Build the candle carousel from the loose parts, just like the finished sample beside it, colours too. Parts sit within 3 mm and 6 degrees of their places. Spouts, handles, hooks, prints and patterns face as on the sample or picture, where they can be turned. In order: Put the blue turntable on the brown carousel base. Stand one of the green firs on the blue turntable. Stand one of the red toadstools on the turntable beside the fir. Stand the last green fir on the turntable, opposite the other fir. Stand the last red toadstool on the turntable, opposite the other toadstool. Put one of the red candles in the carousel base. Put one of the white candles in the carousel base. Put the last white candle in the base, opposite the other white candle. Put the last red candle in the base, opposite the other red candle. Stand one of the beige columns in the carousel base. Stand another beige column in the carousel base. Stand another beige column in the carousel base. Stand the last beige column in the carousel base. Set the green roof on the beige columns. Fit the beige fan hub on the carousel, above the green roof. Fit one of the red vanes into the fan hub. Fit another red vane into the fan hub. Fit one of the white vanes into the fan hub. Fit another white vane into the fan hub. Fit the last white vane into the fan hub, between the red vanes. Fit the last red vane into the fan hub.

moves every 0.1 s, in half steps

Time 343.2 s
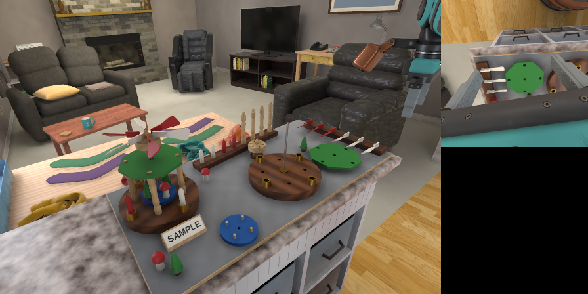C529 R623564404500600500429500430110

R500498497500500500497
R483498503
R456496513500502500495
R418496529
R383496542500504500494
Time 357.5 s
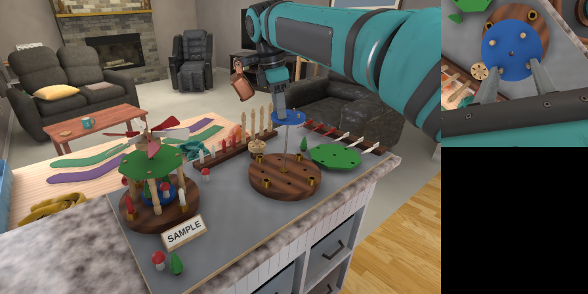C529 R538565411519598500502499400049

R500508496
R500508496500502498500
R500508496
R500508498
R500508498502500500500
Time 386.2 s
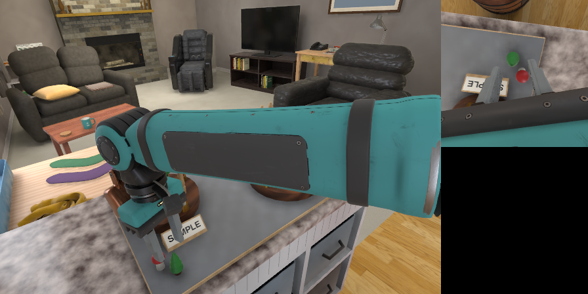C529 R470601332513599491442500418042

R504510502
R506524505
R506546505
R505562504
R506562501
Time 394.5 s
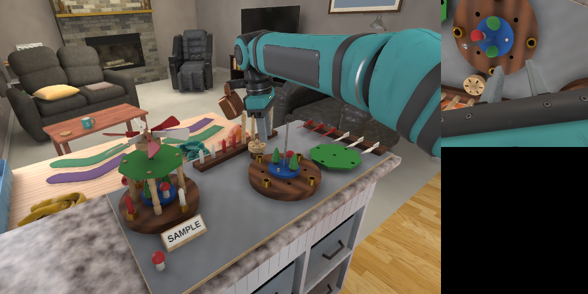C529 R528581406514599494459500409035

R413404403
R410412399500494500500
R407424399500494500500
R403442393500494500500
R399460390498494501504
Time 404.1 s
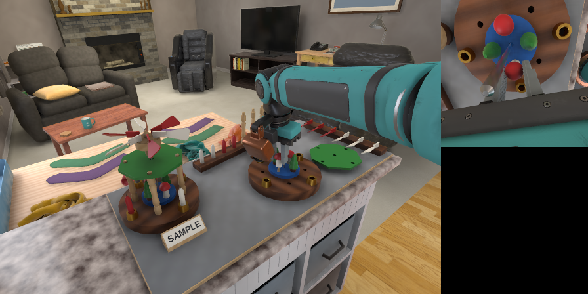C529 R538599405511599511570500429026

R500508500
R500510500
R499510499
R500510497
R500510497
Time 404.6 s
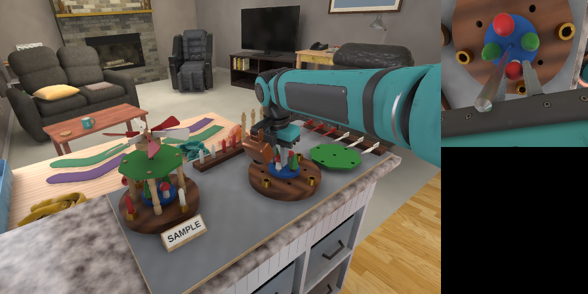C529 R538601405511599511570500429026

R501510499
R501510499
R501512499
hold
R500506497
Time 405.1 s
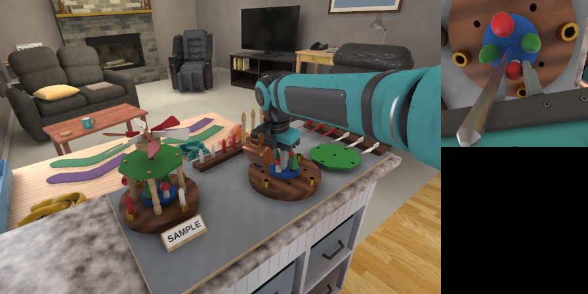C529 R538604406511599511570500429026

hold
R500500497
hold
hold
R500500497500500500513
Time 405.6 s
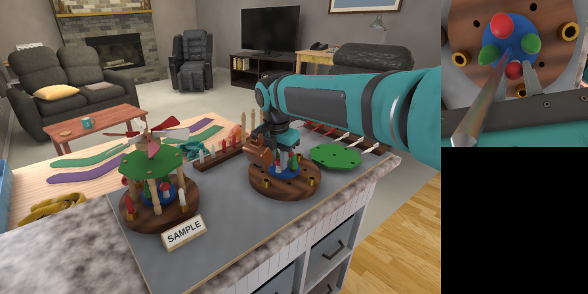C529 R538604405511599511570500429026

hold
hold
hold
hold
hold
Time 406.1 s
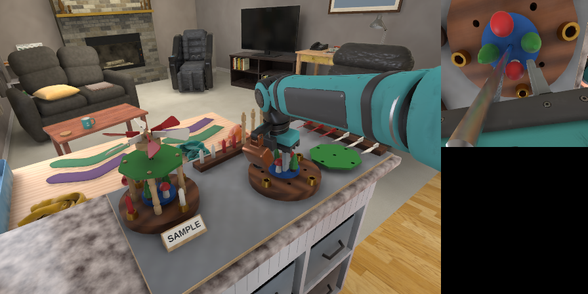C529 R538604405511599511570500429039

hold
hold
hold
R501484499
R501470499
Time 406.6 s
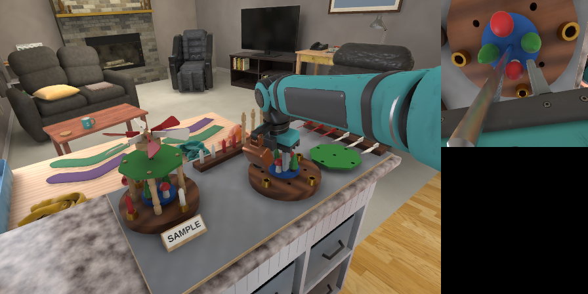C529 R538604405511599511570500429039

R500452497
R496440501500502500497
R475436523499512501500
R448442550496526504495
R417458584493540507500
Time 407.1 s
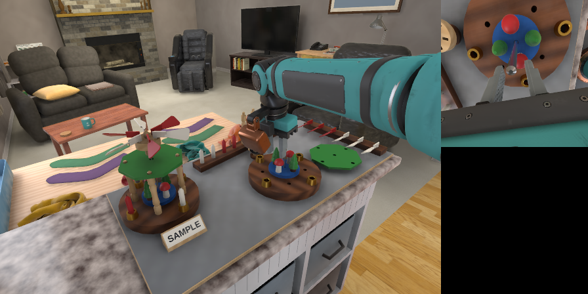C529 R536595407511599510568500427033

R394474607494552510500
R383490619494558511500
R380500619495558511497
R387512615496556511500
R394520606499552513500
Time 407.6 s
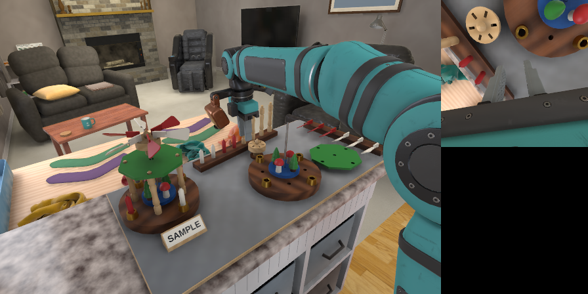C529 R516591429507600502538499408030

R408524592500546511500
R421524577499538510500
R442520557500528508500
R461514538501518506500
R479506520
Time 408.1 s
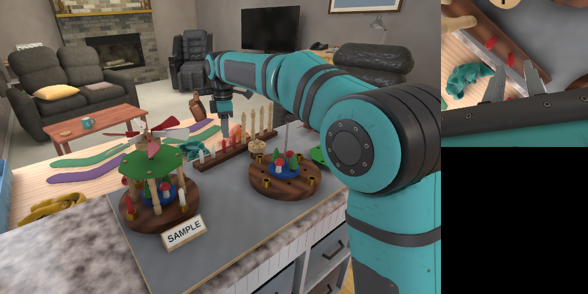C529 R499596446501600500510500401030

hold
hold
hold
hold
R500510498500502500500
R500524498
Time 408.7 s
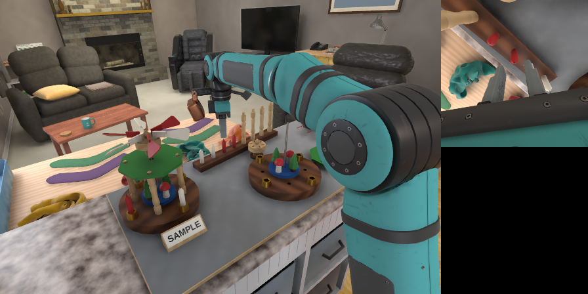C529 R497597447500600500508500400030

R500544498
R500556498
R502556498
R502546496
R500526496
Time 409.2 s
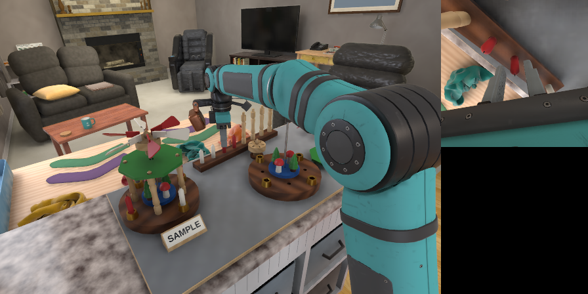C529 R497606448500600500508500400030

hold
hold
R500498498500500500477
hold
hold
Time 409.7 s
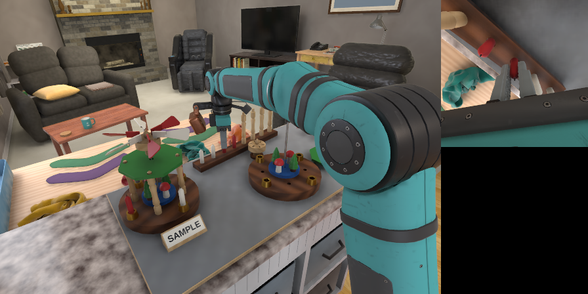C529 R497608448500600500508500400013

R500498498
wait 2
R500486498
R500474498
R500456496
R504444494
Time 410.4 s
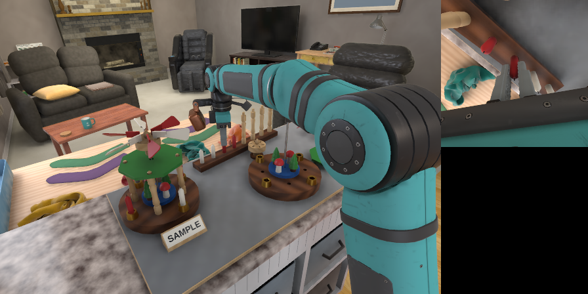C529 R498605448500600500508500400012

R528434478
R557430458
R581434440
R591448433
R596474429
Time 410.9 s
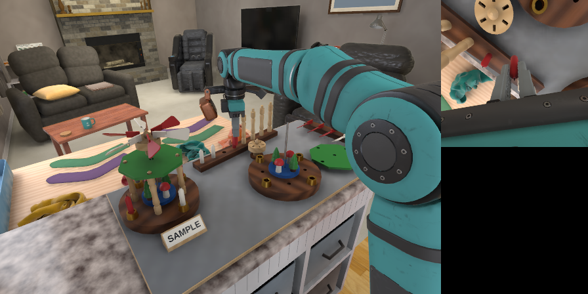C529 R508594440500600500508500400012

R596498431
R589514435
R576522444
R555520458
R536514473
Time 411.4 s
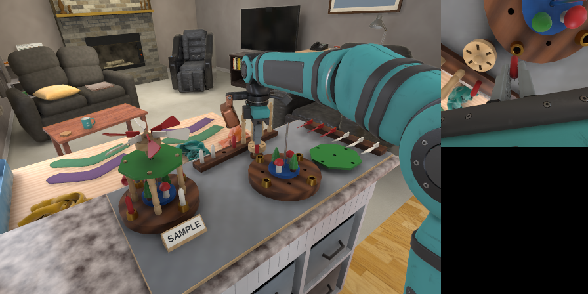C529 R525596429500600500508500400012

R519508483
hold
hold
hold
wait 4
R500502498
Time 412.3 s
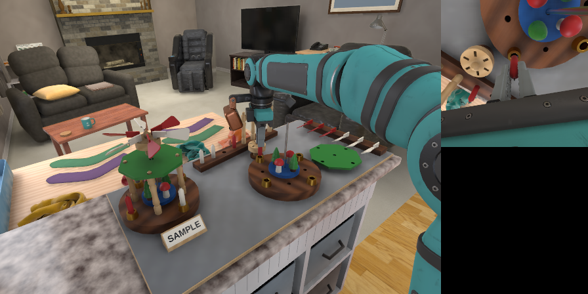C529 R527597427500600500508500400012

R500506498
R500510498
R500510496
R500510496
R500510496
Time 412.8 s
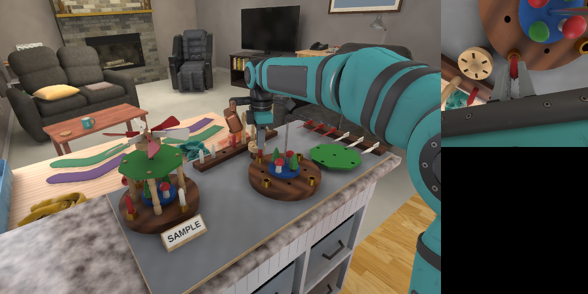C529 R527599427500600500508500400012

R500510498
R500512498
R500514498
R500514498
R500516498
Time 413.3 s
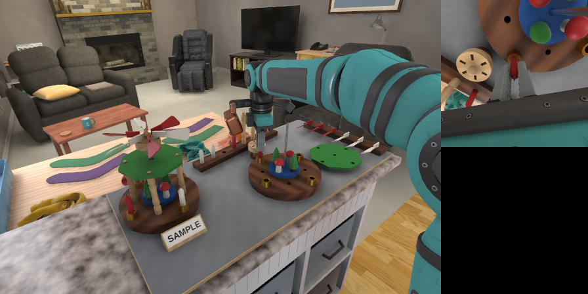C529 R527601427500600500508500400012

R500516498
R500518496
R500516496
hold
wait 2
R500504498
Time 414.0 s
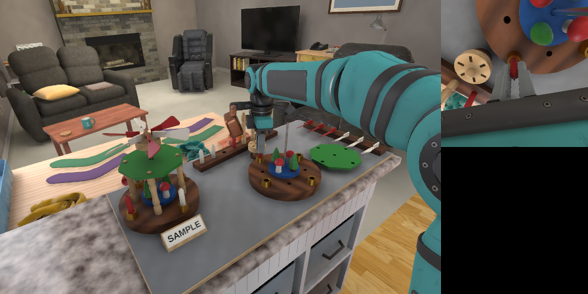C529 R527603427500600501508501400012

R500498498498500500512
hold
hold
R500494496
hold
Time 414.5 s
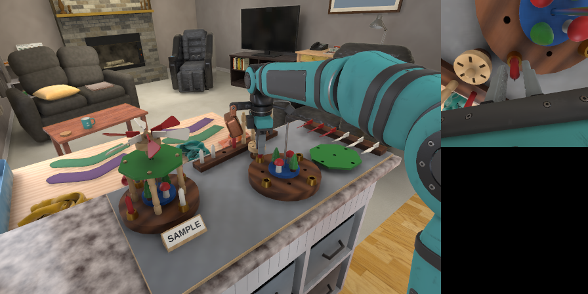C529 R527603427500600500508500400024

hold
hold
R500482498
R500464498
R500440498
R494428498
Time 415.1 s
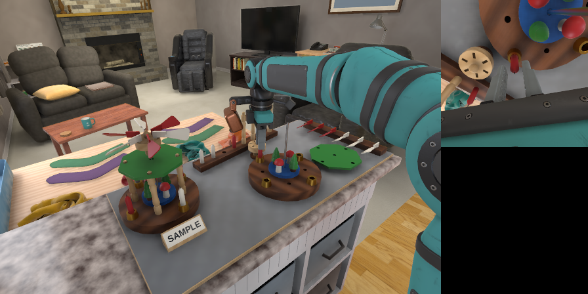C529 R527597427500600500508500400024

R457440511500510500500
R418464522500520500504
R385486534500528500500
R373498538500532500500
R370504537502532500500
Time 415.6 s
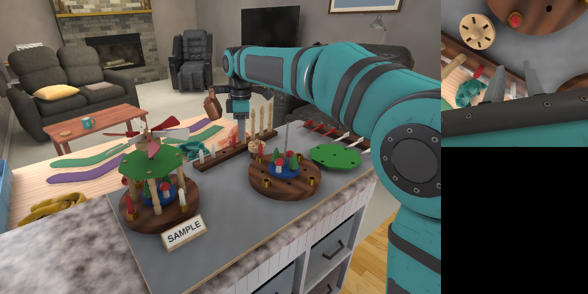C529 R510592433500600499493500400028

R374512537502532500500
R386520531500528500500
R405522528500524502500
R430518519500518502500
R455512512500512502500
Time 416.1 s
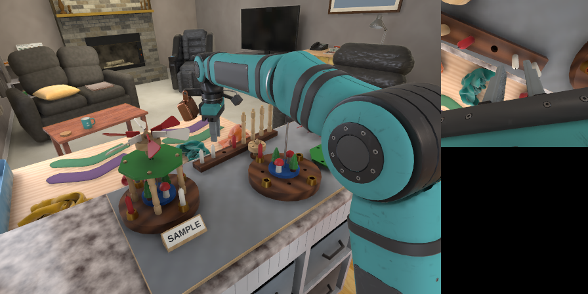C529 R490596439500600500475500403028

R474504504
hold
R496500499
hold
hold
R501510498
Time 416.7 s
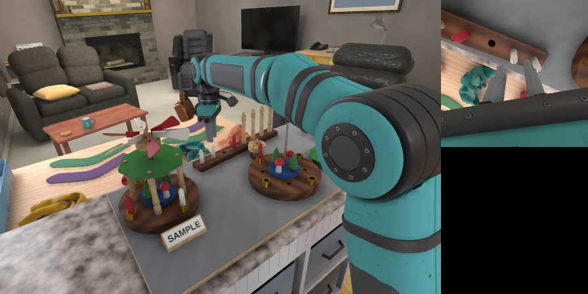C529 R488596439500600500474500404028

R501524498
R501544498
R499558498
R499556498502500499500
R501546498
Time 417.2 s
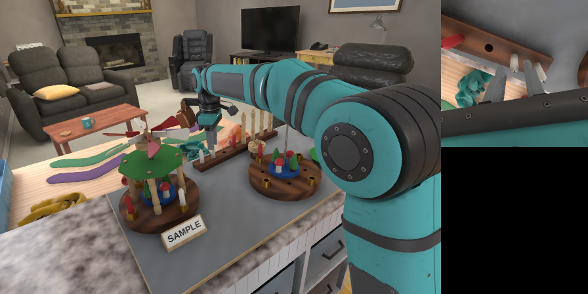C529 R488604440500600500474500404028

R501526498
hold
hold
R499498498500500500479
hold
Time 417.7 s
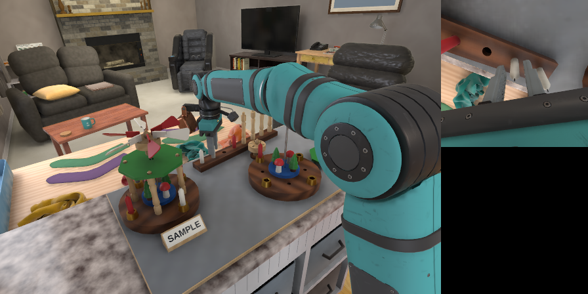C529 R488609440500600500474500404028

hold
hold
hold
R499498496500500500495
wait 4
R501486498
R501474498
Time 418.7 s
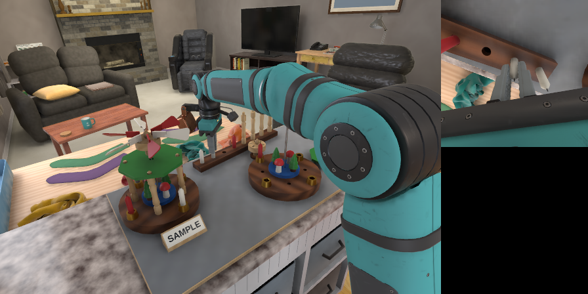C529 R488608440500600500474500404012

R501456498
R506444492
R531436462
R561436427
R588438397
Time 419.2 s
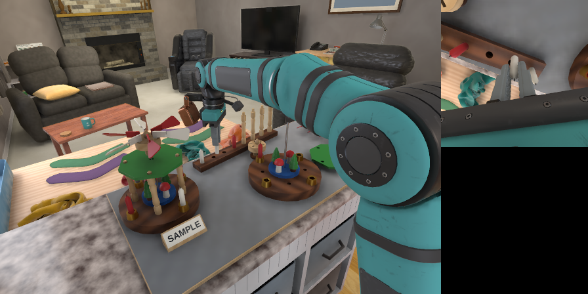C529 R493598434500600500474500404012

R598446382
R600464381
R600482381
R602500381
R602514381
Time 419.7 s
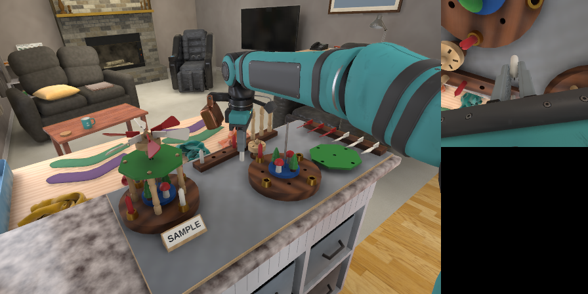C529 R514593410500600500474500404012

R593520392
R579522408
R556516433
R537512455
R522506473
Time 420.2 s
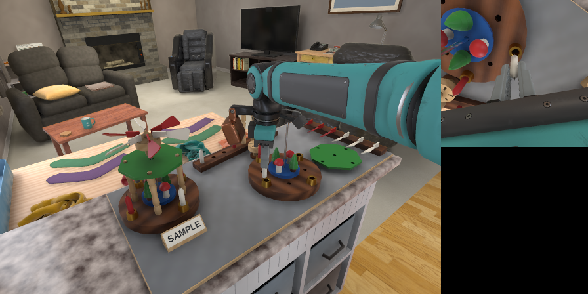C529 R527597395500600500474500404012

hold
hold
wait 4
R499500498
R499504498
R499508498
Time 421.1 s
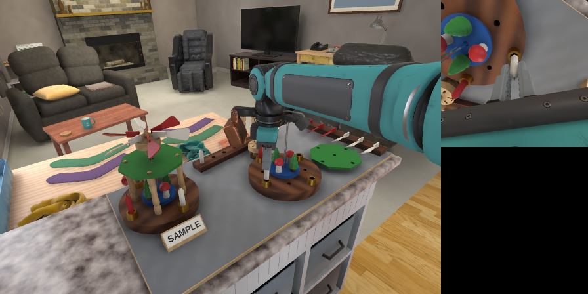C529 R527597394500600500474500404012

R501510498
R501512498
R501512498
R499512498
R499514498
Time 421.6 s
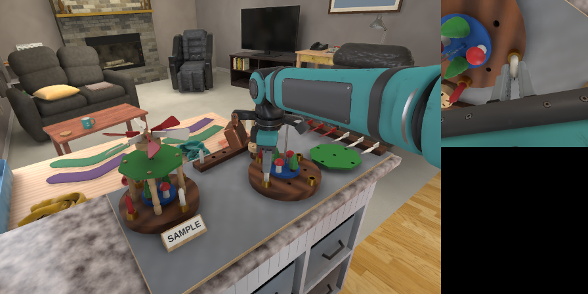C529 R527599394500600500474500404012

R499516498
R499518498
R499520498
R499520498
R501518498
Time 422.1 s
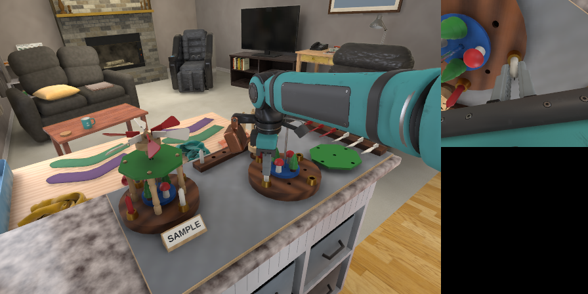C529 R527602394500600500474500404012

hold
hold
hold
R499504498
R499500498500502500512
R499498498
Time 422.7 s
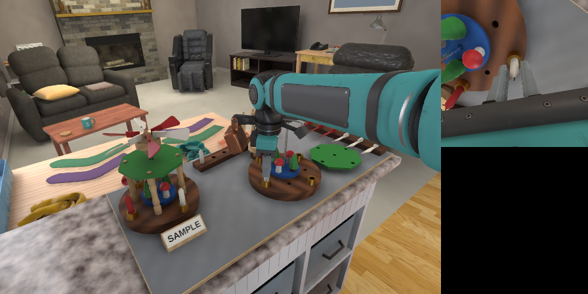C529 R527603395500600500473500404020

hold
R501494496500500500500
hold
hold
hold
R501482498
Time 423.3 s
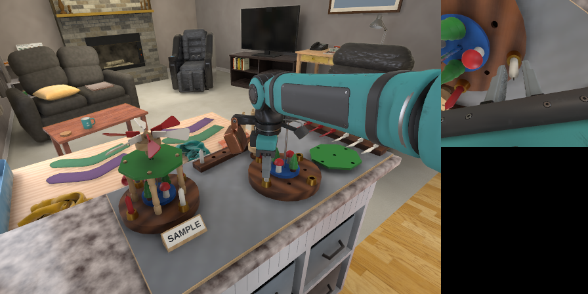C529 R527602394500600500473500404024

R502464499
R502440499
R495430504
R460446528500504500500
R420474556500508500503
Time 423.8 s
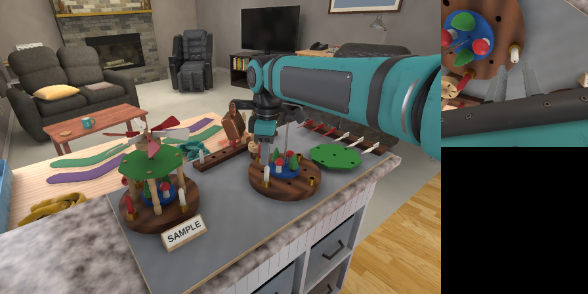C529 R525592396500600500472500404024

R390498581500510500500
R375508592500512500500
R373510595500512500500
R373512593500514500500
R372512594501514502500
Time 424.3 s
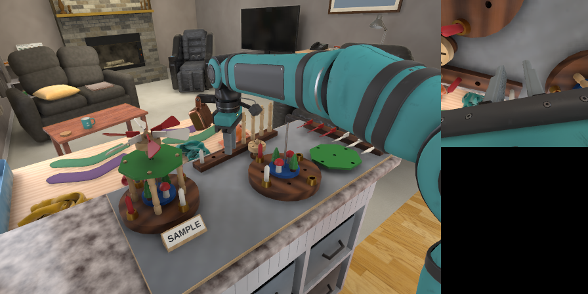C529 R500594415501600499464500407027

R374512592503514501500
R386510582503512501503
R405508568
R431506548501506502500
R455502531501504502500
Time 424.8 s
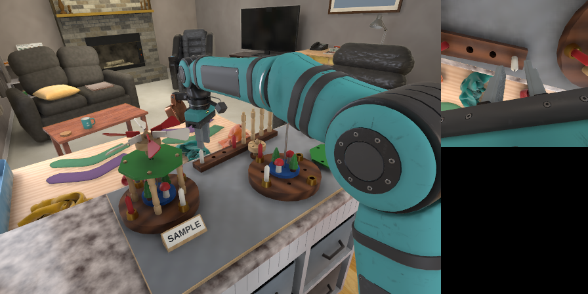C529 R480596430501600500458500409030

R474500516
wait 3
R501498497
hold
hold
R501508497
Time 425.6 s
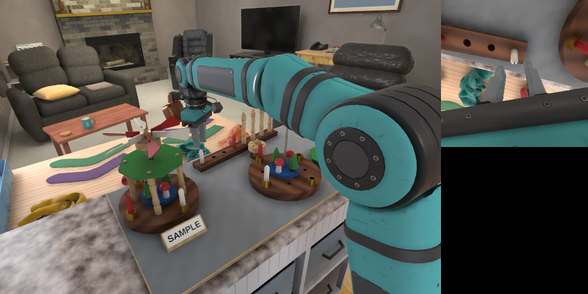C529 R478597432500600500457500410030

R501522497
R501542497
R502556499
R501556497
R501546497
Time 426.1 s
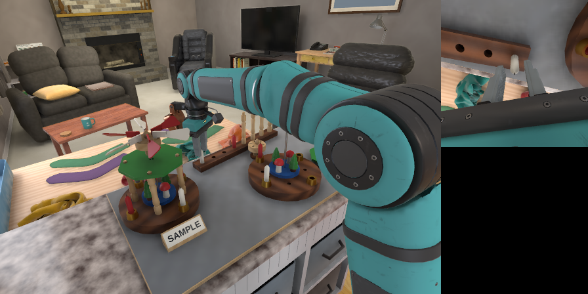C529 R478606432500600500457500410030

R501526497
hold
hold
R501498497500500500476
hold
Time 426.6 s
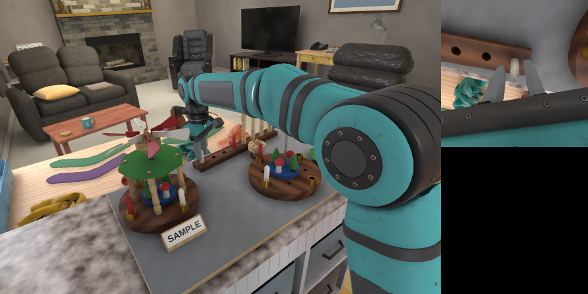C529 R479609432500600500457500410018

hold
R499498498
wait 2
R499486498
R501474497
R501456497
